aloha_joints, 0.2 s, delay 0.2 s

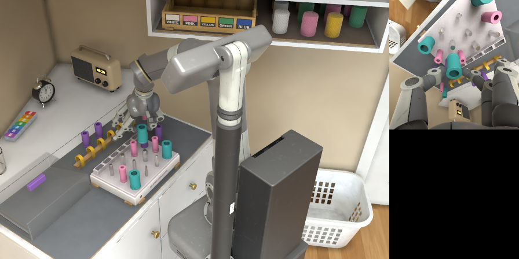R joints 16 2 13 121 -17 50 -78, 538 -31 999, 22 -4 -97, 43 90 6, 32, tips 0 -30 175, 30 103 174, 0 26 178, -30 94 176. Torso joints 683. Base. Camera -505 680 1986, 57 -53 -62, -68 -74 1
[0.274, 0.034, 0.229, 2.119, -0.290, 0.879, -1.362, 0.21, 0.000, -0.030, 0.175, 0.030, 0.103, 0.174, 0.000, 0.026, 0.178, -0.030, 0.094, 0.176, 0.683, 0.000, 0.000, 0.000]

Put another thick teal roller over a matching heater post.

[0.266, 0.012, 0.235, 2.200, -0.257, 0.819, -1.346, 0.11, 0.000, -0.019, 0.173, 0.030, 0.108, 0.169, 0.000, 0.011, 0.173, -0.030, 0.094, 0.176, 0.683, 0.000, 0.000, 0.000]
